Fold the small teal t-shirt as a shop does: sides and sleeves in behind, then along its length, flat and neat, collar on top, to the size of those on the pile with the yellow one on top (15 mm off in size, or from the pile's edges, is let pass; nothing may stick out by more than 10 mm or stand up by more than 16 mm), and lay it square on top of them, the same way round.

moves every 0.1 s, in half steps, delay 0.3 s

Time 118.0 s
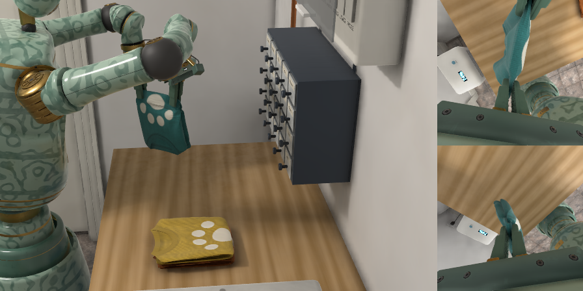C528 R470665630489599508442500418008e471605553 L446665646511599491442500418007e416625717

R484498491499528502500 L504500508500528500500e501524504
R483498493498526499500 L506498508500526500500
R483498493498524499500 L504498506500524500500
R485500493500522500500 L504498506501522498500
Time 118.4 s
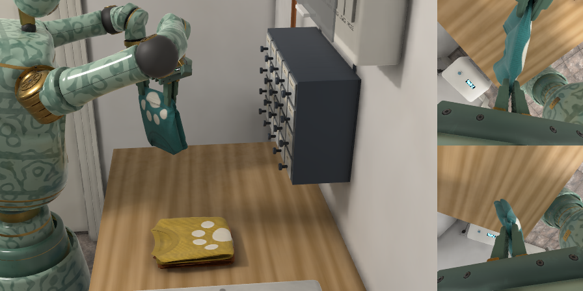C528 R466664627491599510426500432008e469602549 L447664648509599490426500433007e415628718

R487498494500520500500 L504500506501520498500
R489498494500518500500 L505500504500518500500
R489498496500516500500 L503498503500516500500
R490500497500512500500 L502498501500514500500
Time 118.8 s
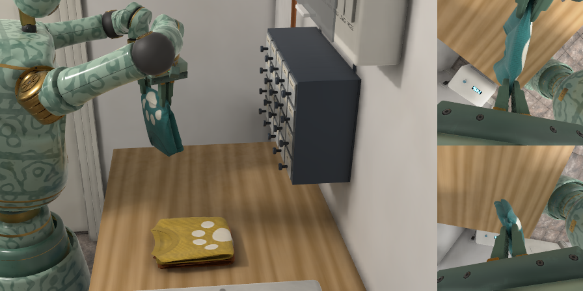C528 R463664626493599511415500447008e467600547 L448663650508599488415500447007e415631718

R494500498500506500500
hold
R498498499
R498498499e496492499
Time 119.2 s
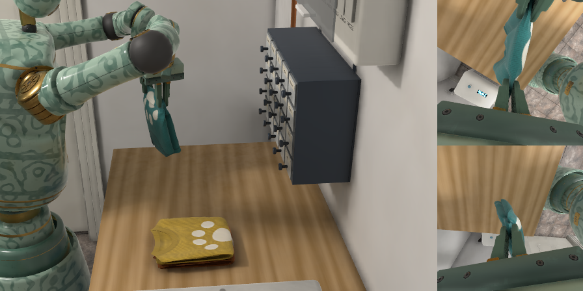C528 R461664625494599512410500457008e466599546 L449663651506599487410500457007e415633718

hold
hold
hold
R500500500500502500500
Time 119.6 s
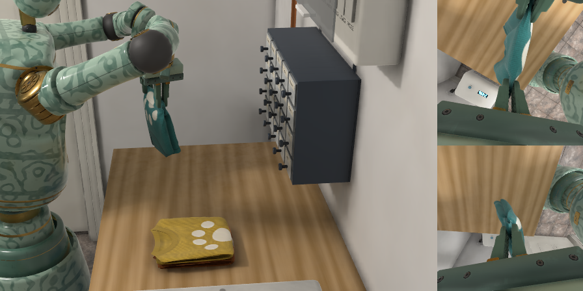C528 R461664625494599512409500458008e466598546 L449664651506599487409500458007e415633718

hold
R498498499
hold
hold
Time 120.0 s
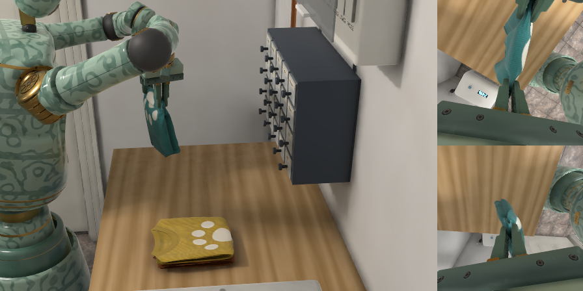C528 R461664625494599512409500458008e466598546 L449664651506599487409500458007e415633718

hold
hold
hold
hold
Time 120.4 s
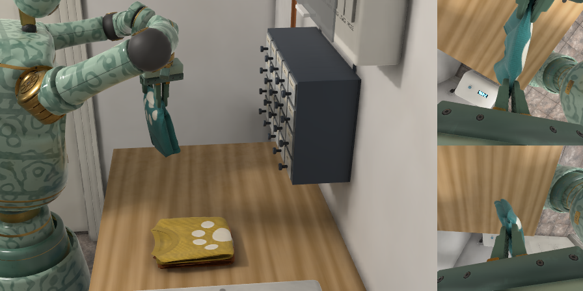C528 R461664625494599512409500458008e466598546 L449664651506599487409500458007e415633718

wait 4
B500499499
B499495496
L500498500 B498486489
B497476481
B495467473
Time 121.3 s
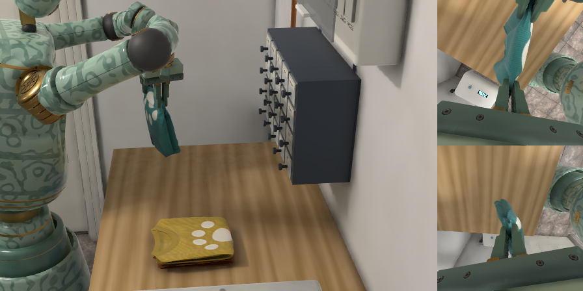C528 R461663625494599512409500458008e466598546 L449664650506599487409500458007e415633718

B494460467
B493454463
B492449459
B491446457
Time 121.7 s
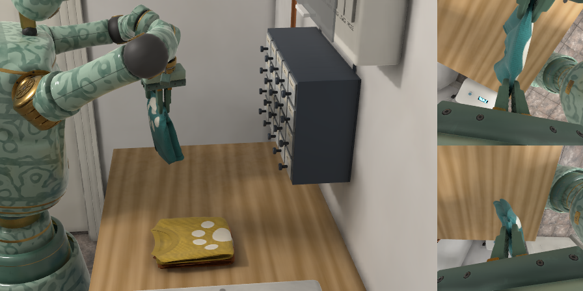C528 R464664611495599512407500463008e465598531 L454664637505599487407500463007e423633706

B490446456
B491447457
B492450459
B493454463
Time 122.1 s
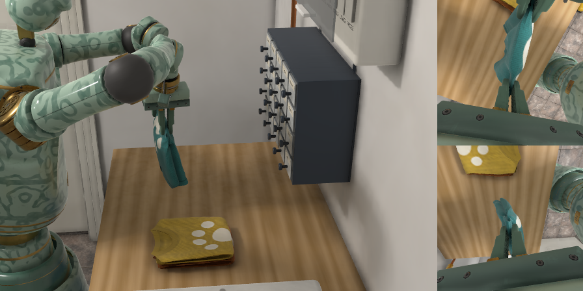C528 R469664577496599513403500474008e460598498 L462664604504599486404500474007e439633676

B493460467
B495467474
B496476481
B498485488
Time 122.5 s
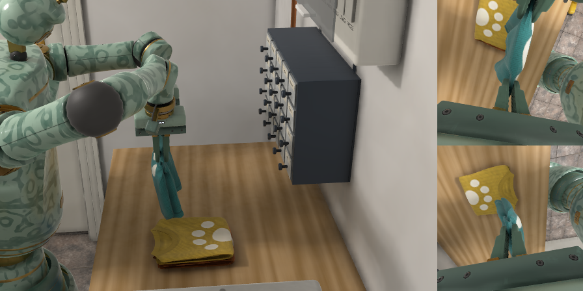C528 R469664538498599514401500487008e448598458 L465664566502599486401500487007e453633638

hold
hold
hold
hold
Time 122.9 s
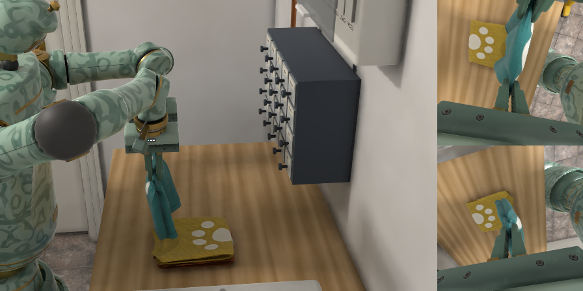C528 R467664524499599514400500492008e444598448 L465664552501599486400500492006e456633627

hold
hold
hold
hold
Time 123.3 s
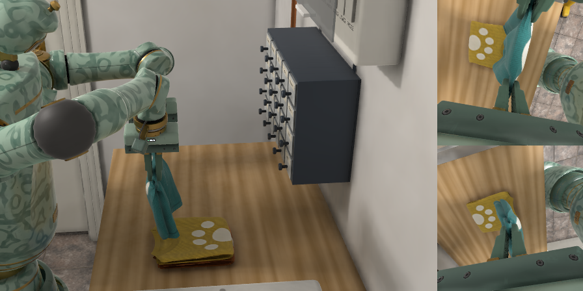C528 R467664524499599514400500492008e444598448 L465663552501599486400500492006e456633627

hold
hold
hold
hold
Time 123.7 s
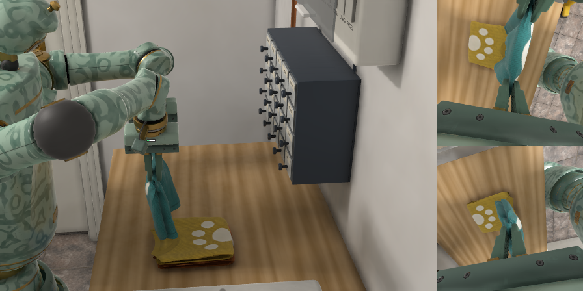C528 R467664524499599514400500492008e444598448 L465663552501599486400500492006e456633627

hold
hold
hold
hold
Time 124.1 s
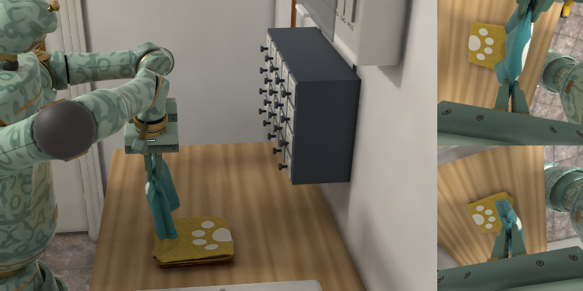C528 R467664524499599514400500492008e444598448 L465663552501599486400500492006e456633627

hold
hold
hold
R492500502 L492500502
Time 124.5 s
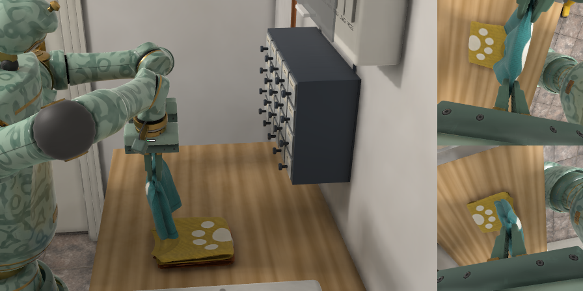C528 R467664524499599514400500492008e444598448 L465663552501599486400500492006e456633627

R486502503 L484502503500502500500
R478502501500500502500 L476502501500502502500
R472504499500500504500 L472504499500502504500
R466508497500500504500 L466508497500500504500
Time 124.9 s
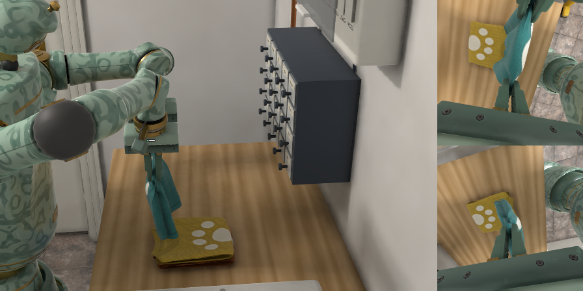C528 R466664524499599514400500492008e444597448 L464664552501599486400500492006e456633628

R462512498500500504500 L462512498500500506500
R462516498500500506500 L462516498
R464520498498500506500 L464520498498502506500
R468522497498500506500 L468522497498502506500
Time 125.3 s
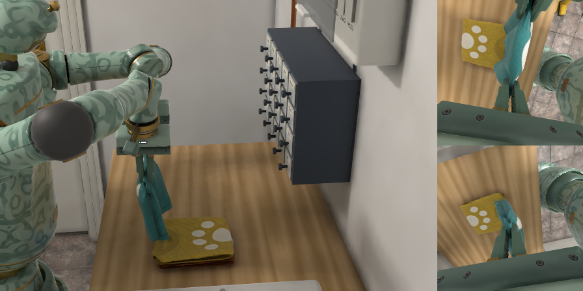C528 R460665524497599514400498492008e443598447 L458665552499599486400498492006e456633628

R472524499 L472524499500500506500e500526498
R478524499500500504500 L476524499500500504500
R482524499500500504500 L482524499498500504500
R488522499500502504500 L490522498
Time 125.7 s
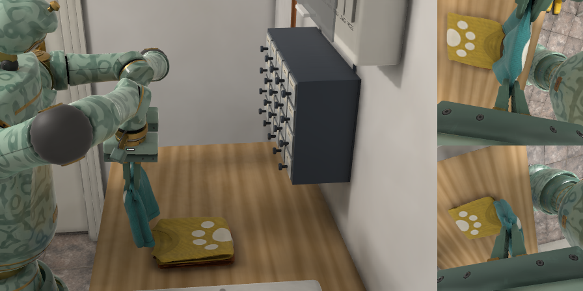C528 R454669523493599513401494492008e444599446 L452669552495599485400494493006e456635628

R494518498 L494518500500502502500
R500514500 L498514500
R502510500 L500510500
hold
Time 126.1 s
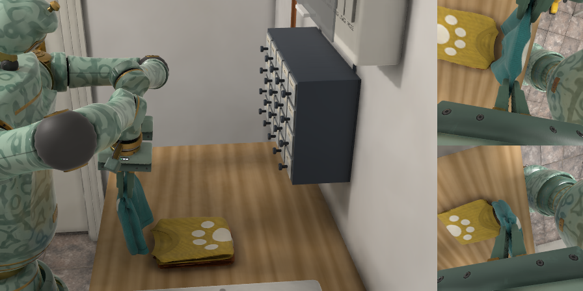C528 R450674523490599513401491492008e445601446 L448674551493599485401492492006e456640628

hold
L498498500500500500500
hold
L500500500
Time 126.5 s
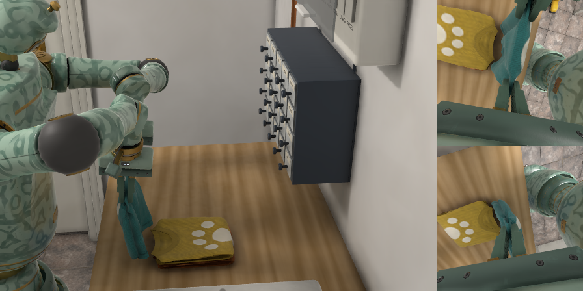C528 R450677523490599513401491492008e446603446 L448677551492599485401491493006e456642628

hold
hold
hold
hold
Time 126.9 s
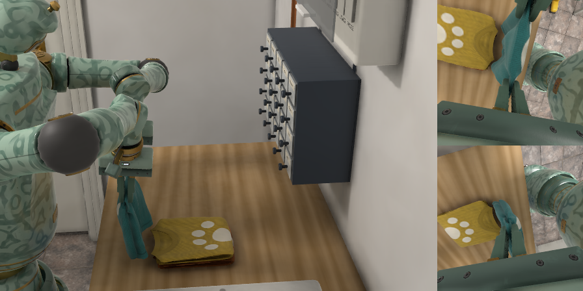C528 R450677523490599513401491492008e446603446 L448677551492599485401491492006e456642628

hold
hold
hold
hold
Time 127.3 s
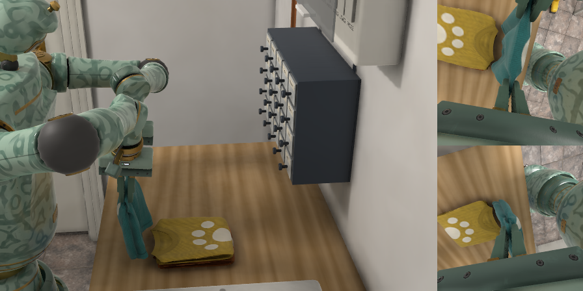C528 R450677523490599513401491492008e446603446 L448677551492599485401491492006e456642628

hold
hold
R506502502500500502500 L508500502500500502500
R516504501500500504500 L516502501500500504500
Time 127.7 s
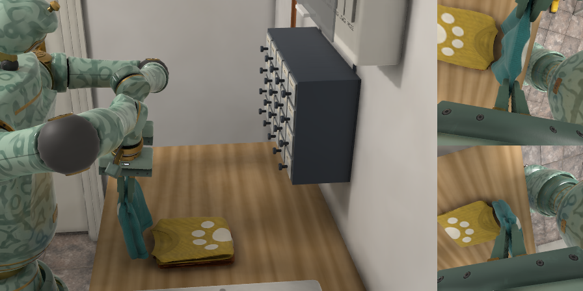C528 R450677523490599513401491492008e446603446 L448677551492599485401491492006e456642628

R528504503498500504500 L526504503500500504500
R534502503498500504500 L534502503498500504500
R538500502500500504500 L538500504498502504500
R540498502500500506500 L540500504500502506500e500510496
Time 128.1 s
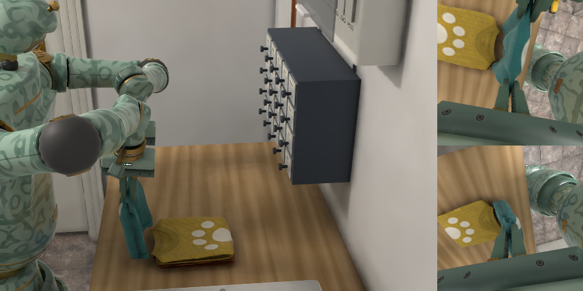C528 R453677523488598513401489492008e447604447 L451677551491598485401490492006e455643629

R542500502 L542500502500500506500
R540502504500500504500 L542502502
R540504504500500504500e513504515 L540502502500500502500
R538504502500502504500 L538506502500500504500
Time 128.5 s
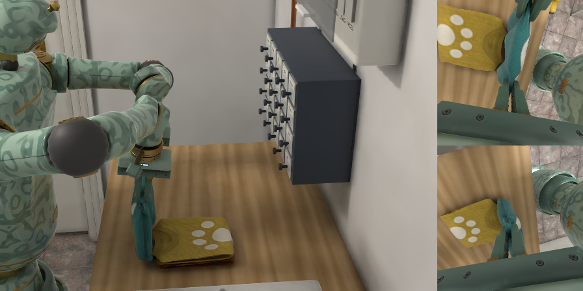C528 R460677524485598513401486492008e449605449 L458677552487598485401486493006e455644629

R536508502500502504500 L536508502498500504500
R536512502498500504500 L534512503498500504500
R534514503498500504500 L534514503500500504500
R530514503500500504500 L530514503500500504500
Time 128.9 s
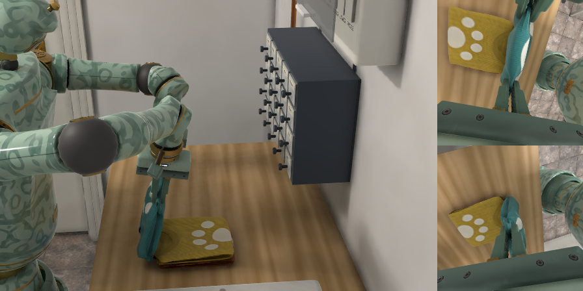C528 R469678525482598513402483492008e452607452 L467678553484598485402483492006e455645627

R518508499 L518508501
hold
R498498500
hold
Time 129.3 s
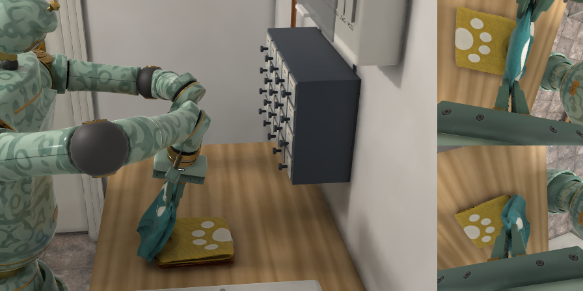C528 R476681525479597512402479492008e455610456 L474681553481597485402479492006e455647625

L498500500
hold
hold
R506502502500500502500 L508502500500502502500
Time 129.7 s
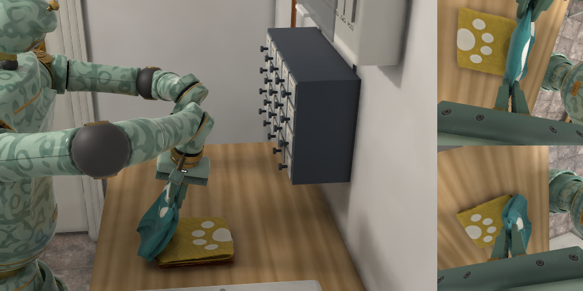C528 R477682525479597512402479492008e455610456 L475682553481597484402480492006e455647625

R516508501500500504500 L516506501500502504500
R526514503498500506500 L524512503498500506500
R528516503498500506500 L528516503498500506500e499518484
R530518503500500504500 L530520503500500504500
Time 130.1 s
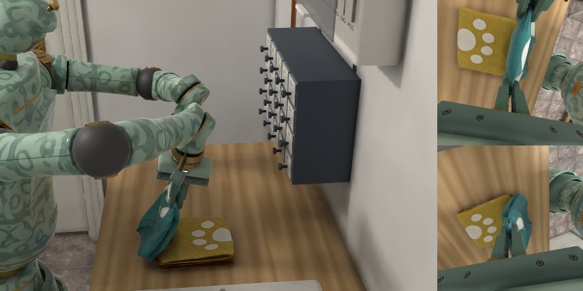C528 R478682525478597512403479492008e456611456 L476682553480597485403479493006e455647624

R532522501500500504500 L530522501500500504500
R530524501 L532524501
R528528503 L530526503
R528528503 L528526503
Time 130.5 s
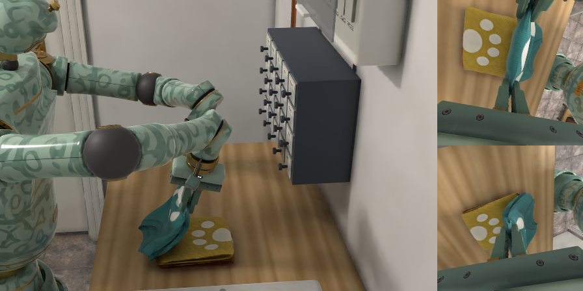C528 R485687526473596512404474492007e459615461 L483687554476596484404474492006e456650620

R528526501 L526526501
R526526501 L526526501
R524526501 L526526501
R522526501e509514520 L522526503
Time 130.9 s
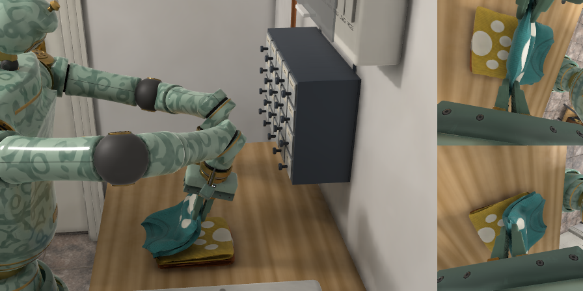C528 R491692526473596512404474492007e461619464 L489692554475596484404474493006e455652617

R518526501 L518524503
R514522501 L514522501
R512518501 L512518499
L506510500
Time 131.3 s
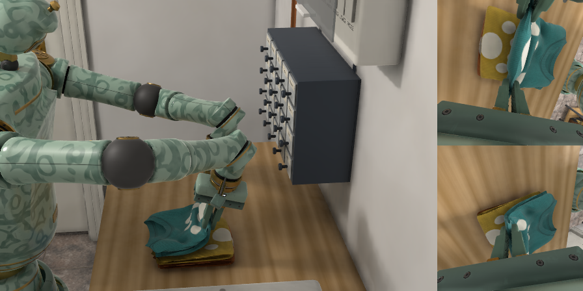C528 R496698527473596512404474492008e463623468 L494698555475595484404474493006e455654613

hold
R500498500
hold
hold
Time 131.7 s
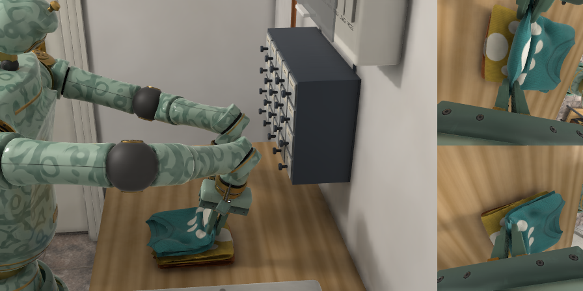C528 R498701527473596512404474492008e464626470 L496701555475596484404474492006e455656610

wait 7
R504504500 L504502500
R510508500500500502500 L512508499500500502500
R514512501e504526512 L516512501
R514514501500500504500e504530512 L516512501500500502500
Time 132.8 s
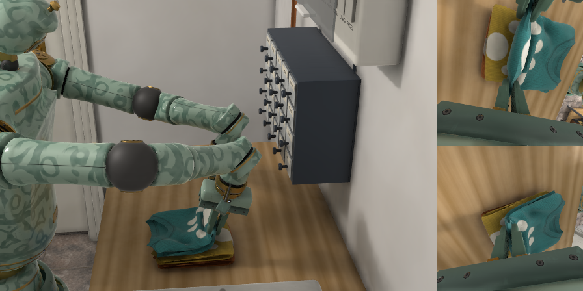C528 R498701527473596512404474492008e464626470 L496701555476596484404474492006e455656610

R510514502e507524516 L514512501500500504500
R510514502498500504500 L512514501
R508514500 L510512502498500502500
R506514500 L506514500
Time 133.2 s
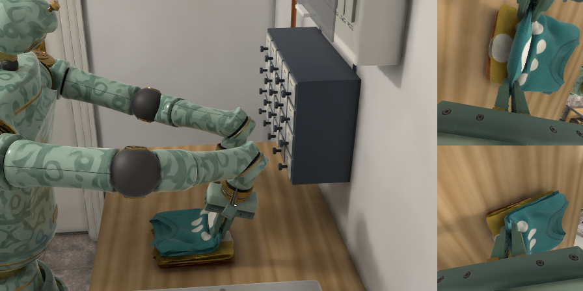C528 R501704527471595512404472492008e465630473 L499704555474595484404472492006e455655606

R506510500 L504512502
R502508500 L502508500
R500506500
L500500500
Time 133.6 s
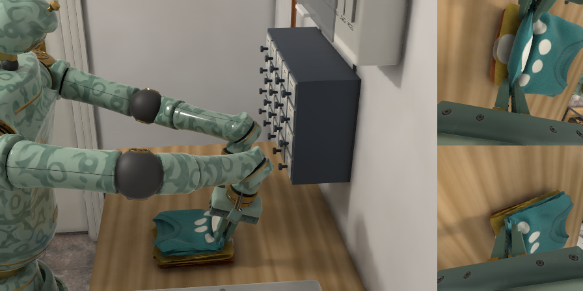C528 R503707527470595511405470492008e466633476 L501707555472595483405471492007e454654601

hold
hold
R498500500500500502500 L496502500500502502500
R496502500500500504500 L494502500500502504500
R494504500500500504500e500516500 L492504498500500504500
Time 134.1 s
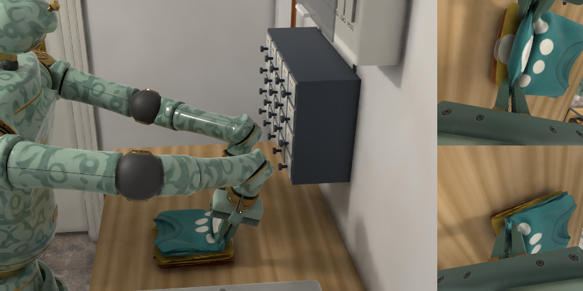C528 R504708527470595511405471492008e466635477 L502708556472595483405471492007e454654601

R492504500500502504500e500518498 L490504498500500504500
R492504498498500504500e500514500 L490504500500500506500
R492502498498500504500e500506502 L492502500500500506500
R492502500500500504500 L492500500
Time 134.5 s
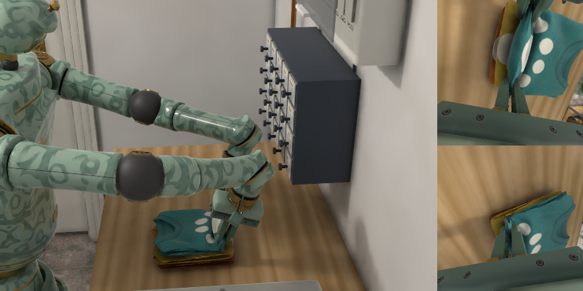C528 R503708527468594511405469492008e466636477 L501708555470594483405469493006e454654600

R494500500
hold
hold
hold
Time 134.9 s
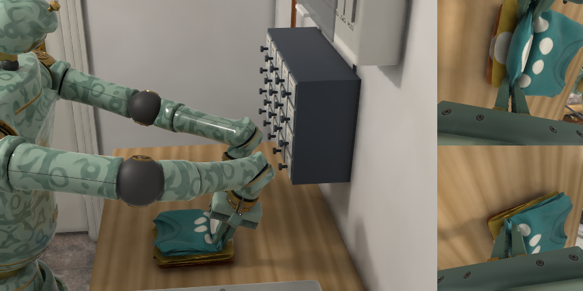C528 R502709527465593511406466493008e466638477 L500709555468593483406466493006e454654599

L496500500
hold
hold
hold
R498494500500500498500 L498494500500500498500
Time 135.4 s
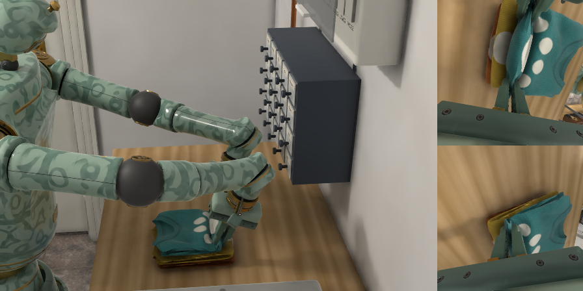C528 R502709527465593511406466492008e466638477 L499709555468593483406466493006e454655600

R498486500500500496500 L498486500500500496500
R494476498500500494500 L494478500500500494500
R488470499500500492500 L488470499500500492500
R482464499502500492500 L480464499500500494500
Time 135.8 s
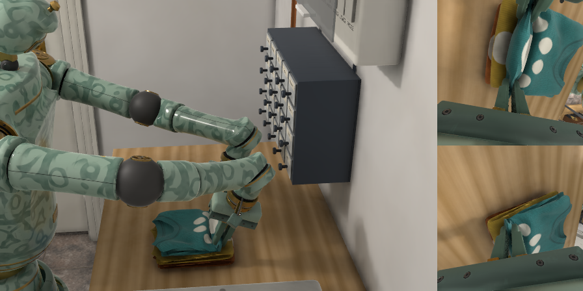C528 R502709527466593511406466492007e466637476 L499709555468593483406467493006e454655600

R476458499502500494500 L474460499500502496500
R468454497500500496500 L468456497500502496500
R462452498500500496500 L462454496500500496500
R458452498500500496500 L456452498500500498500
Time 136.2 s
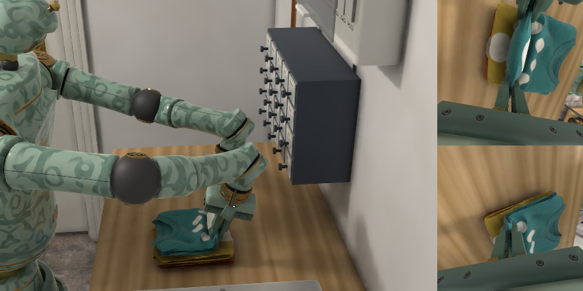C528 R499703527471595511404471492007e465633471 L497703555473595483404472492006e454656608

R454450498500500496500e483460467 L452450498500500498500
R450450496e481456469 L450450496500500498500
R446448496502500498500 L448448496500500496500
R446450496502500494500 L446450496502500496500
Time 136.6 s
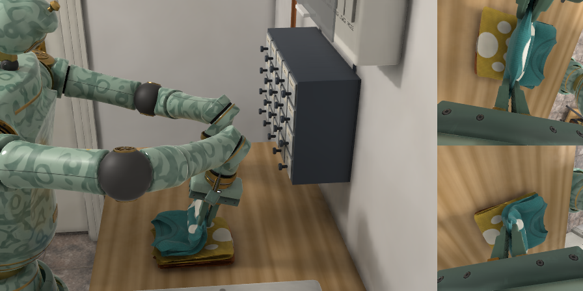C528 R492694526475596511403475492007e462626463 L490693555477596484403475492006e455654616

R444450496502500492500 L442452494502502494500
R442454496500500492500 L442454494500502492500e501476520
R442458496500500492500 L442458496500500492500e501476518
R444464496500500494500 L444462496500500494500e501474514
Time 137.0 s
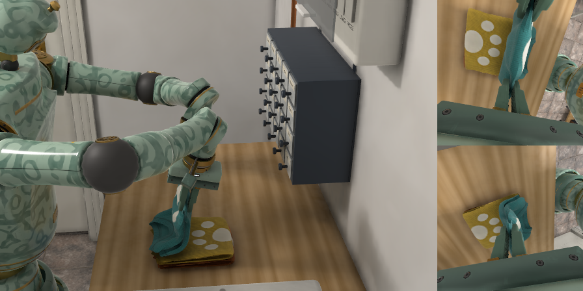C528 R481683525478597512403479492007e457617456 L479683554481597484403479492006e456649623

R444468496500500496500 L442468496500500496500e501474512
R444476496500500496500 L444476496500500496500e500478508
R446484496500500496500 L448484496502500496500e502482504
R452492496502500496500 L452490496502502496500
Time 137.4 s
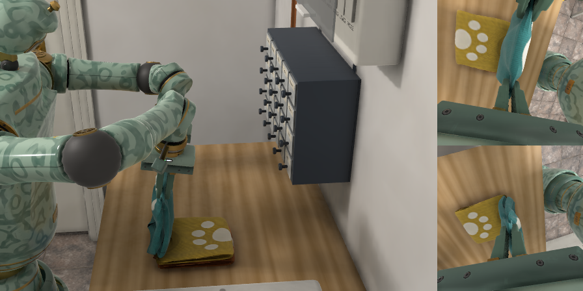C528 R469675524484598512401485492007e452611450 L467675553487598485401485492006e456643627

R456498498 L456498496500502496500
R462504498500500496500 L462506498
R470510499 L468512497500500498500
R478514499500500498500 L476514499500500498500
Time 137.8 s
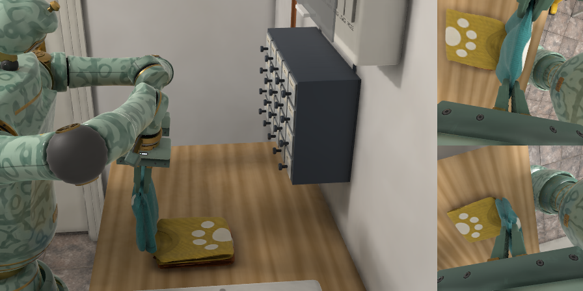C528 R458671523488598513401489492007e448607446 L456671552490598485401489492006e456639628

R484518499 L484516499
R488516499 L490516498
R492514500 L492514498
R498510500 L496510500
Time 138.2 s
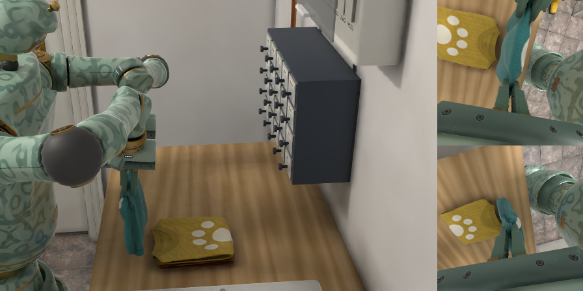C528 R452673523490599513401491492007e447607445 L449673551492599485401491492006e456640628

R500508500 L500506500
hold
L500500500
hold
